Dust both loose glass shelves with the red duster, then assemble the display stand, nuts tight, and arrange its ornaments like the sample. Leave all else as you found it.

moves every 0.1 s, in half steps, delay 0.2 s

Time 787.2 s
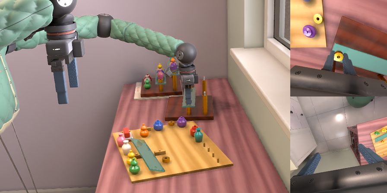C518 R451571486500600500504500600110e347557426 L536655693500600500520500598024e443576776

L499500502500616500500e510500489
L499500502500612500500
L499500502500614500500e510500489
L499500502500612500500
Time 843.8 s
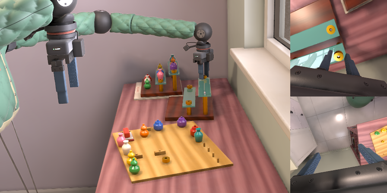C518 R451571486500600500504500600110e347557426 L560644748500600500537500593036e438572781

L497498501500390500500
L497496501500390500500e510500489
L497500501500388500500
L499496502500390500500
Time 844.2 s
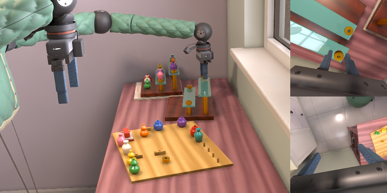C518 R451572486500600500504500600110e347557426 L560644748500600500467500595036e438572781

L499496502498390499500e510502489
L497498501501390498500
L497496501500388500500
L497498501500390500500e514506487
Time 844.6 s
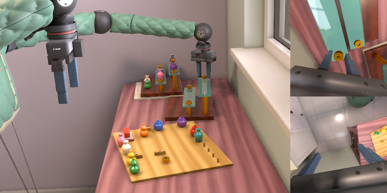C518 R451571486500600500504500600110e347557426 L560644748500600500409500541036e438572781

L499498502500388500500
L497498501500388500500e510502489
L497498501500392500500
L499496502501400498500
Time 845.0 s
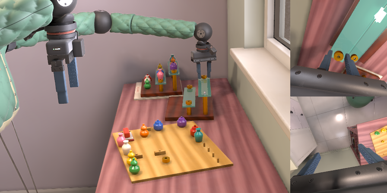C518 R451572486500600500504500600110e347557426 L560644748500600500408500461036e438572781

L497496501501436498500
hold
L497496501498496499500
hold
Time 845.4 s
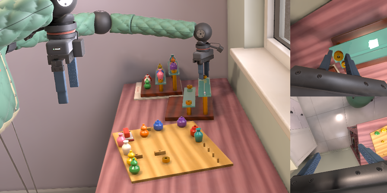C518 R451571486500600500504500600110e347557426 L560644748500600501437500423036e438573781

L499498502500500500471
hold
hold
hold
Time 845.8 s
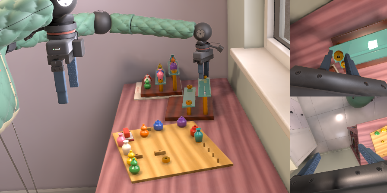C518 R451571486500600500504500600110e347557426 L560644748500600500437500422026e438573781

L497498501500508500500e514498487
L497498501500546500500e514498487
L497498501500586500500
L497498501500604500500
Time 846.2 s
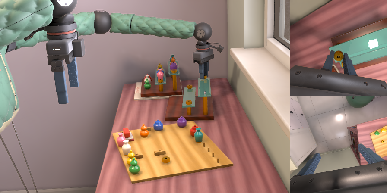C518 R451571486500600500504500600110e347556426 L560644748500600500426500432025e438572781

L497498501500610500500e513504489
L497498501500610500500
L497498501500610500500e516502486
L497498501500608500500
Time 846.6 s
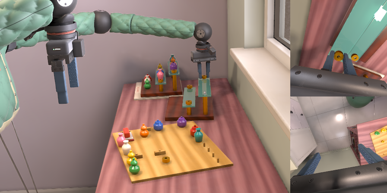C518 R451572486499600500504500600110e347557426 L560644748500600500400500505025e438573781

L497498501500612500500
L497498501500610500500e514508487
L497498501500612500500
L497498501500610500500e514504487
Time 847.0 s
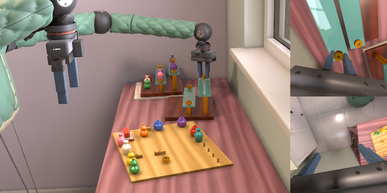C518 R451572486500600500504500600110e347557426 L560644748500600500435500576025e438573781

L497498501500610500500
L497498501500608500500e514504487
L497498501500610500500
L497498501500612500500e514504487
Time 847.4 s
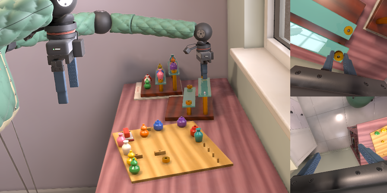C518 R451571486500600500504500600110e346557426 L560644748500600500521500598025e438573781

L497498501500610500500
L497498501500610500500e510502489
L497498501500610500500
L497498501500610500500e507504490
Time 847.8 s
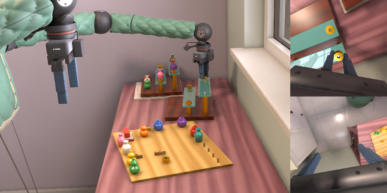C518 R451572486500600500504500600110e347557426 L560644748500600500580500560025e438572781

L497498501500610500500
L497498501500610500500e514502487
L497498501500610500500
L497498501500610500500
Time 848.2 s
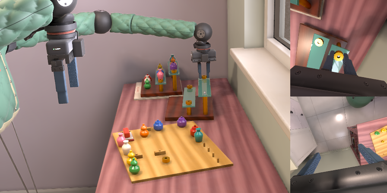C518 R451571486500600500504500600110e347557426 L560644748500600500599500483025e438572781

L497498501500610500500e510504489
L497498501500610500500
L497498501500608500500
L497498501500610500500e514506487
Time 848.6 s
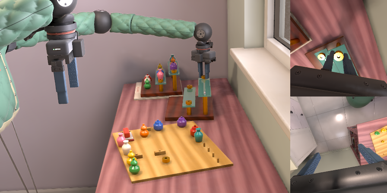C518 R451572486500600500504500600110e347557426 L560644748500600500555500417025e438572781

L497498501500602500500
L497498501500566500500
L497498501500524500500
hold
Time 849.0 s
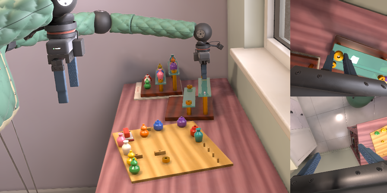C518 R451572486500600500504500600110e346556426 L560644748500600500491500400025e438573781

hold
L497498501500498500511
hold
hold
hold
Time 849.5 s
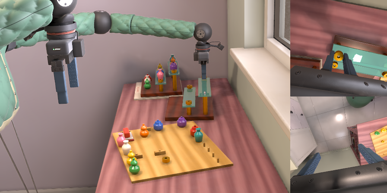C518 R451571486500600500504500600110e346556426 L560644748500600500489500401034e438573781

L499498502500494500500
L499498502500458500500e514498487
L497496501500418500500
L497496501500398500500
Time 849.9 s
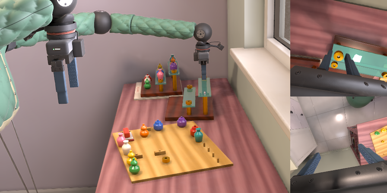C518 R451571486500600500504500600110e347556426 L560645748500600500494500400036e438573781

L497496501500394500500e514506487
L499498502500392500500
L499498502500394500500e514502487
L497500501500394500500
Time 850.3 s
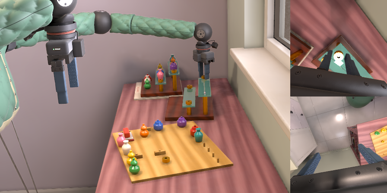C518 R451571486500600500504500600110e346556426 L560644748500600500564500423036e438573781

L497496501500394500500
L497494501500396500500e507502490
L497498501500394500500
L499496502500394500500e514502487
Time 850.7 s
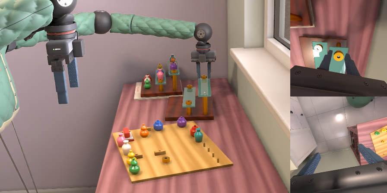C518 R451571486500600500504500600110e347557426 L560644748500600500600500500036e438573781

L499496502500394500500
L499496502500394500500
L497500501500396500500e514506487
L497498501500394500500
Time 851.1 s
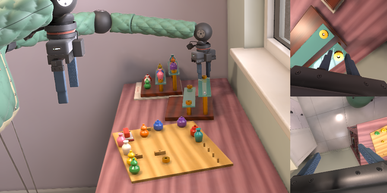C518 R451571486500600500504500600110e347557426 L560644748500600500577500564036e438573781

L497496501500392500500e510500489
L497500501500396500500
L499496502500392500500
L500494500500392500500e511502488
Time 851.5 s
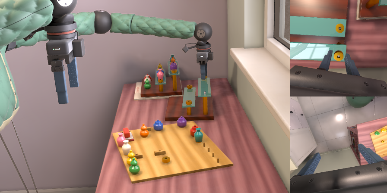C518 R451572486500600500504500600110e347557426 L560644748500600500510500600036e438573781

L497498501500396500500
L497498501500394500500
L497496501500394500500e511504488
L497496501500394500500
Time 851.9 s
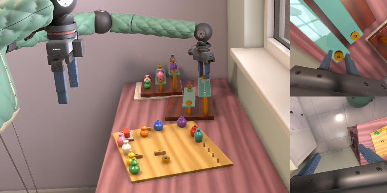C518 R451571486500600500504500600110e347557426 L560644748500600500436500577036e438573781

L497498501501392498500e513500489
L497502501500392500500
L499496502500392500500
L499496502500394500500e514502487
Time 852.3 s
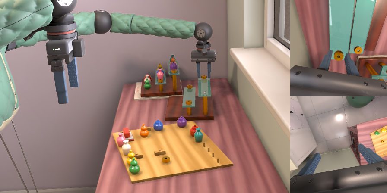C518 R451572486500600500504500600110e347557426 L560644748500600500400500500036e439573781

L497498501500402500500
L497496501501440498500
L497496501501476498500
hold
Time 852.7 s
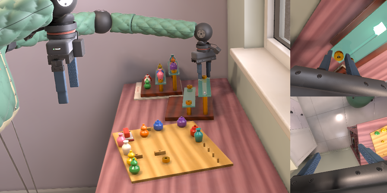C518 R451571486500600500504500600110e347557426 L560644748500600500419500441036e438572781

hold
L497498501498500499471
hold
hold
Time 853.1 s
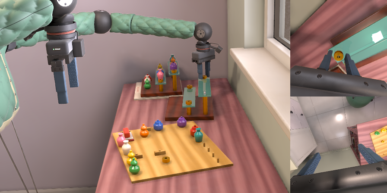C518 R451572486500600500504500600110e347557426 L560644748500600500422500437036e438573781

hold
L497498501500508500500
L497498501500546500500
L497498501500586500500e516504486
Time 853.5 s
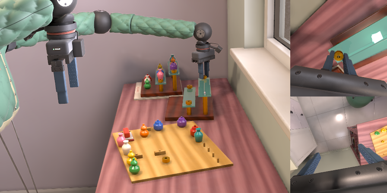C518 R451571486500600500504500600110e347557426 L560644748500600500421500439025e438573781

L499498502500606500500
L499498502500610500500e514502487
L499498502500610500500
L499498502500610500500
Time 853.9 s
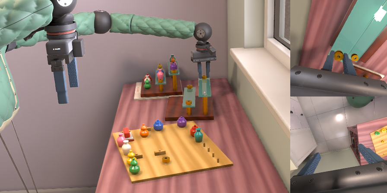C518 R451572486500600500504500600110e347557426 L560644748500600500401500515025e438572781

L499498502500610500500e511502488
L499498502501610498500
L499498502501608498500
L499498502500608500500e511502488
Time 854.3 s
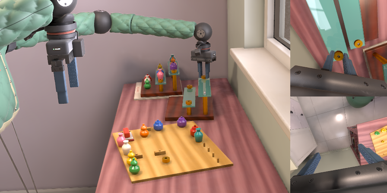C518 R451571486500600500504500600110e347557426 L560644748500600500435500576025e438573781

L499498502500608500500
L500498500500612500500
L500498500501608498500e510504489
L500498500501608498500
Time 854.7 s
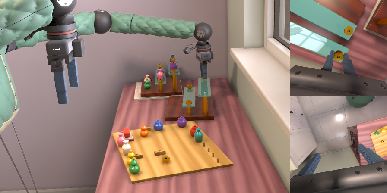C518 R451572486500600500504500600110e347557426 L560644748500600500510500600025e438573781

L499498502500610500500e511502488
L499498502500610500500
L500498500500610500500
L500498500500610500500e511504488
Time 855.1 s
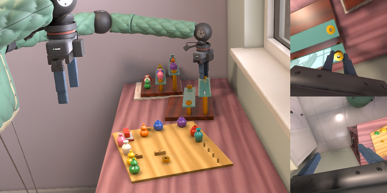C518 R451571486500600500504500600110e347556426 L560644748500600500584500554025e438572781

L500498500500612500500
L498498499500608500500
L498498499500594500500e511504488
L498498499500576500500
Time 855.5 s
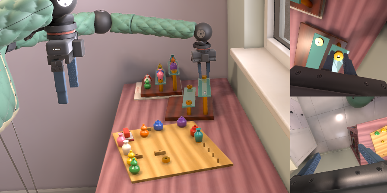C518 R451571486500600500504500600110e347557426 L560644748500600500599500487025e438573781

L499498502498570499500
L499498502498570499500e513504489
L499498502500568500500
L500498500501568498500
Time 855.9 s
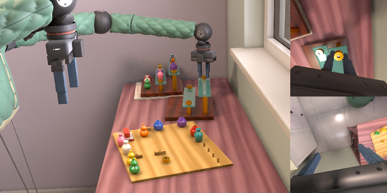C518 R451572486500600500504500600110e346556426 L560644748500600500579500438024e439572781

L498498499501572498500
L498498499500568500500
L497498501500544500500e510500489
L497498501498520499500
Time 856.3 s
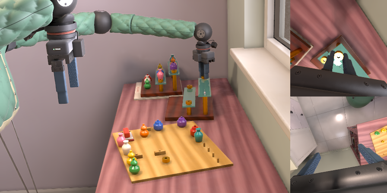C518 R451571486500600500504500600110e347556426 L560644748500600500542500409024e438573781

hold
hold
L498498499500504500515
hold
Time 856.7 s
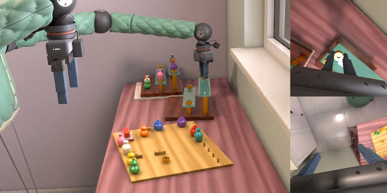C518 R451571486500600500504500600110e347557426 L560644748500600500535500406024e438572781

hold
hold
L496494503
L492476503500498500500
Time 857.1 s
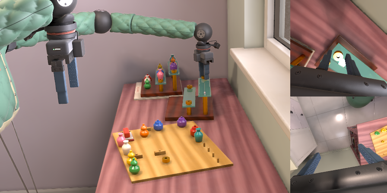C518 R451572486500600500504500600110e347557426 L560644747500600500534500406039e439572781

L481456501500494500500
L449452498500486500500
L421460488500474500500
L423480457500468500500e468494526
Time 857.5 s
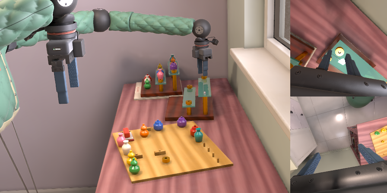C518 R451572486499600500504500600110e347557426 L555638747500600500539500408039e434570785

L444498426500468500500e496500503
L461512405499470502500e519504485
L470518398499470502500e527510478
L472516398498470499500e531508476
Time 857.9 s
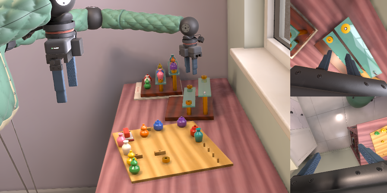C518 R450571486500600500504500600110e346556426 L543636733500600501559500419039e429569789

L471514397498472499500
L468514397499472502500
L470514398499470502500
L473516400500470500500
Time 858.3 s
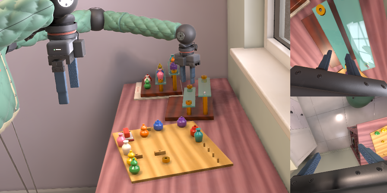C518 R451571486500600500504500600110e347557426 L537640711500600500575500434039e434570785

L473518400500472500500e541510461
L473516400498472499500e543510457
L471514399498470499500e546516452
L471516397500470500500e547516448
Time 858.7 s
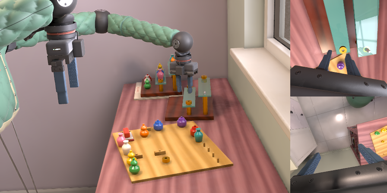C518 R451571486500600500504500600110e347557426 L531644689500600500588500452039e442572778

L472516398500472500500e550514443
L471516399497472501500
L471516399497470501500
L472514402500470500500
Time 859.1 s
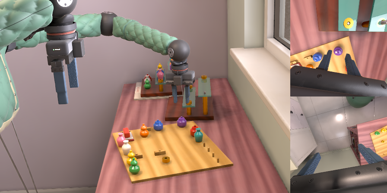C518 R451572485500600500504500600110e347557426 L525648664500600500597500474039e450575768

L471514399500472500500e548518430
L473514400498472499500e547514428
L471516399498470499500
L471516399500470500500
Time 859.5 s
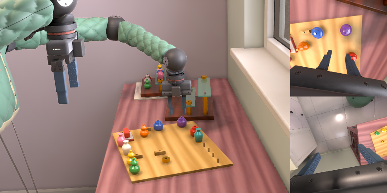C518 R451572486500600500504500600110e347556426 L520652645500600500600500493039e459578755

L472514398500470500500
L472516402498472499500e537526416
L470516398498472499500e536522413
L471514401500472500500e534524409
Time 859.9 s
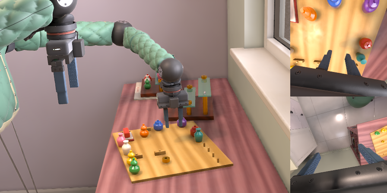C518 R451572486500600500504500600110e347556426 L514656623500600500599500515039e467583740

L472516402500472500500e530530408
L473514400498470499500e528528404
L474514407498472499500e523524408
L479508428500480500500
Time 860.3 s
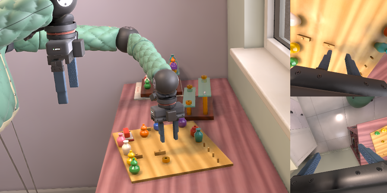C518 R451572485500600500504500600110e347556426 L508660598500600500592500539039e474587722

L485506451500486500500
L491502477
L497498496498498499500
hold
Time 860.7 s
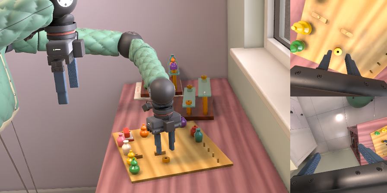C518 R451572486500600500504500600110e347556426 L505662589500600501588500547039e476590711

hold
L499518502
L499540502
L499542502
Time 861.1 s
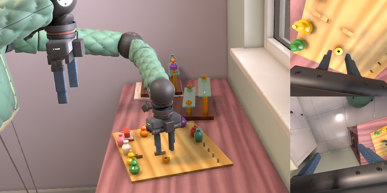C518 R451571486500600500504500600110e347556426 L506664589500600500588500547039e476591711

L499528502
hold
L496502503
hold
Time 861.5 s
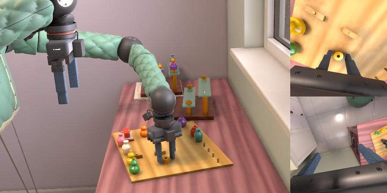C518 R451572486500600500504500600110e347556426 L506670589500600500588500547039e475595711

L499496502500500500478
hold
hold
hold
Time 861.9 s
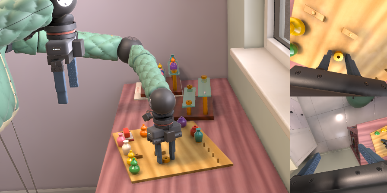C518 R451572486500600500504500600110e347556426 L506670589500600500588500547033e475595711

L497498501
hold
L497486501
L499466502
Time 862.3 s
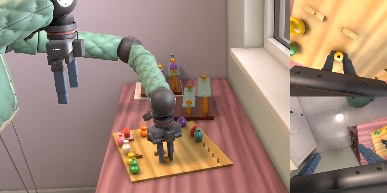C518 R451572486500600500504500600110e347556426 L506670589500600500588500547024e475595711

L499448502500500500504
L496442503
L496456503
L499478502
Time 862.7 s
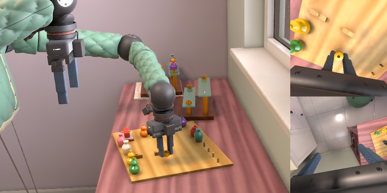C518 R451572486500600500504500600110e347556426 L505661589500600500588500547024e475591712

hold
L499496502
hold
hold
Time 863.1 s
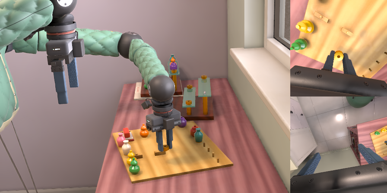C518 R451572486500600500504500600110e347556426 L506659589500600500588500547024e476590712

hold
L511492526498492499500
L524484553498482499500
L533478578500474500500
L538474592500472500500
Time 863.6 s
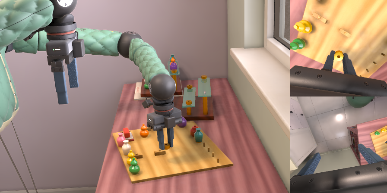C518 R451572485500600500504500600110e347556426 L508657595500600500585500552024e474590717

L543472599500470500500
L545472600500468500500
L542474596500468500500e483486554
L546472598500466500500e481486553
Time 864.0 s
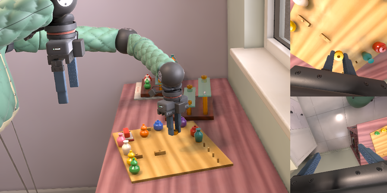C518 R451571486500600500504500600110e347556426 L517652615500600500572500570024e470588732

L544472597500466500500e480486551
L543470599500468500500
L544472602500468500500
L544472597500468500500
